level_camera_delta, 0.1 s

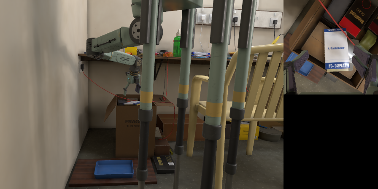R -67 274 1516, -11 95 30, 76 -11 64, 104. Camera 764, 1 18 98, 100 -3 0

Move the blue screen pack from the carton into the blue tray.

R526502505500494497500
